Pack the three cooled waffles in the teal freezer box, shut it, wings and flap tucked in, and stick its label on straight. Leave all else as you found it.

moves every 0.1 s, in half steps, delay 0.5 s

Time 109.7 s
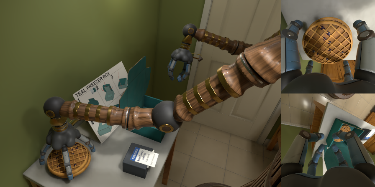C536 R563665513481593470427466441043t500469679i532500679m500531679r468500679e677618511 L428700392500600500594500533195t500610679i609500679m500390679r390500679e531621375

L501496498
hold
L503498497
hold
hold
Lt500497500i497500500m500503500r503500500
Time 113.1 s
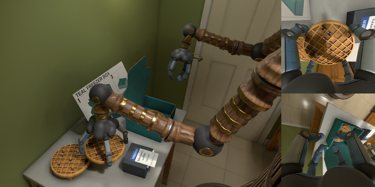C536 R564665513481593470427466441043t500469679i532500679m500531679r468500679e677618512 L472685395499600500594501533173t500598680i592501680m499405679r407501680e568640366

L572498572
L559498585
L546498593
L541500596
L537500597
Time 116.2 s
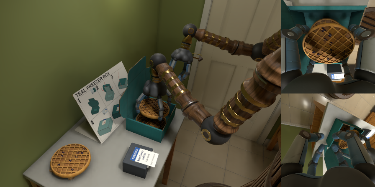C536 R564665514481593470427466441043t500469679i532500679m500531679r468500679e677618511 L528687467500600500594500533167t500596681i590502680m499409680r409501680e579640378

L501510498
hold
hold
Lt500499500i497499500m501504500r502500500
L501492496t500501500i500499500m500499500r500500499
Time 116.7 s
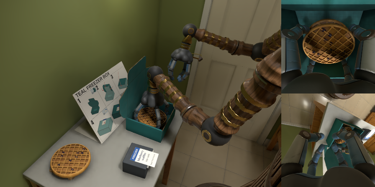C536 R564665514481593470427466441043t500469679i532500679m500531679r468500679e677618511 L526704467500600499594500533167t500596681i589502680m499409680r410502680e579640377

L501460496i501500500r499500500
L503426495t500502500i502500500m500498500r498500500
L502406485t500502500i503500500m500497500r497500500
L495408468t500507499i511499500m500490500r490499500
L481438437t500510499i517499499m501485499r484499499
L471474409i515499499m501486499r486499499
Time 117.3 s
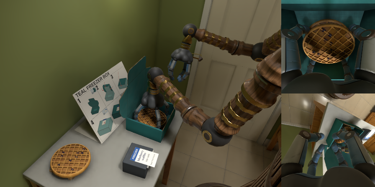C536 R564665514481593470427466441043t500469679i532500679m500531679r468500679e677618511 L527705467500600500594500533167t500596681i590502680m499409680r409502680e579640377

L464494394t500507499r492499499
L461500391i503499500
L464500392t500501500
L464500392t500499500
L464500394
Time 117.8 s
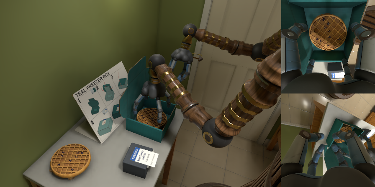C536 R564665514481593470427466441043t500469679i532500679m500531679r468500679e677618511 L526685463499600501594500533181t500602680i597501680m499402680r402501680e580641374

L462502394
L458502396
L453502399
L440504411
L423508425
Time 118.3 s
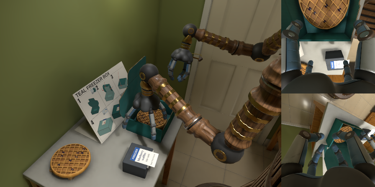C536 R564665513481593470427466441043t500469679i532500679m500531679r468500679e677618511 L515683432500600501594500533195t500610679i610500679m500390679r390500679e585644360

L408510444
L401512461
L396514475
L393514484
L392512488
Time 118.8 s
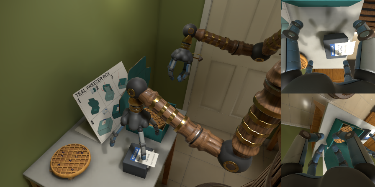C536 R564665513481593470427466441043t500469679i532500679m500531679r468500679e677618512 L502684405500600501594499533195t500610679i610500679m500390679r390500679e587644354

L393512490
L393512490
L392512488
L392512488
L395512490
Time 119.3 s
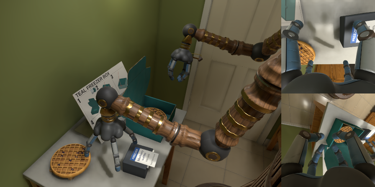C536 R563665513481593470427466441043t500469679i532500679m500531679r468500679e677618512 L474688395501600500594499533195t500610679i610500679m500390679r390500679e570641364

L408510492
L425506493
L457502496
hold
hold
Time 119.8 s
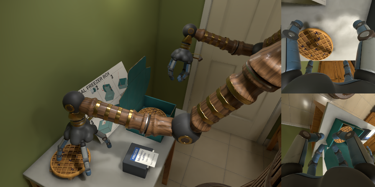C536 R563665513481593470427466441043t500469679i532500679m500531679r468500679e677618511 L445693392502600500594498533195t500610679i610500679m500390679r390500679e546630373

hold
hold
hold
hold
L502498501
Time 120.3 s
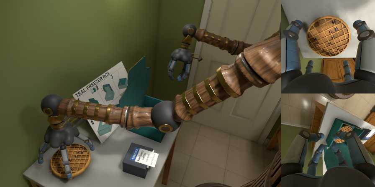C536 R563665513481593470427466441043t500469679i532500679m500531679r468500679e678618511 L428695391501600500594499533195t500610679i610500679m500390679r390500679e531621375

hold
hold
hold
L511522503
L519544507
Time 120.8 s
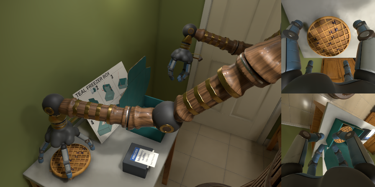C536 R563665513481593470427466441043t500469679i532500679m500531679r468500679e677618511 L428695391500600500594500533195t500610679i610500679m500390679r390500679e532621375

L514550506
L504540501
L502524499
hold
hold
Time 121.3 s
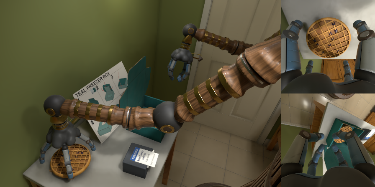C536 R564665513481593470427466441043t500469679i532500679m500531679r468500679e678618511 L430698392500600500594500533195t500610679i610500679m500390679r390500679e532621375

hold
hold
hold
L501498498
L501496498
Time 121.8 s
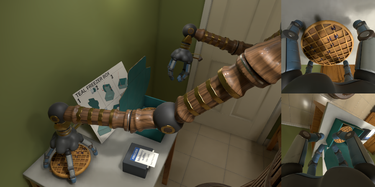C536 R563665513481593470427466441043t500469679i532500679m500531679r468500679e677618511 L430706393500600500594500533195t500610679i610500679m500390679r390500679e533622374

hold
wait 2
Lt500494500i494500500m500505500r506500500
Lt500489500i489500500m500511500r511500500
Lt500489500i489500500m500511500r511500500
Lt500491499i490500499m500510499r511500499
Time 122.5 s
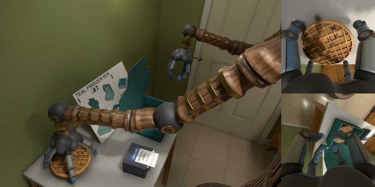C536 R563665513481593470427466441043t500469679i532500679m500531679r468500679e677618511 L430706393500600500594500533195t500610679i610500679m500390679r390500679e533622374

Lt500494500i490500500m500497500r510500500
Lt500501500i499500500m500501500r501500500
Lt500503502i495500502m500508502r505500502
Lt500499502i490501503m500514502r511500503
Lt500496502i487500503m500514503r513500503
Lt500495501m500512502
R493484506496502501500 L504478499
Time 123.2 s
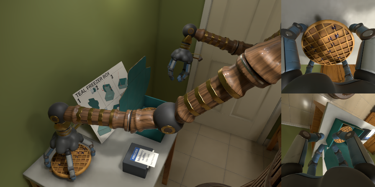C536 R563665513481593470427466441043t500469679i532500679m500531679r468500679e677618511 L430706393500600500594500533176t500597679i597500678m500401679r403500678e533622374

R481460520487504504500e480476525 L504446499
R472438531479506508500e472468533 L513422500
R466426539476508511500e467466535 L532414503t500495501r510498501
R458422533474508512500 L560434505
R453420524472508512500 L588464507
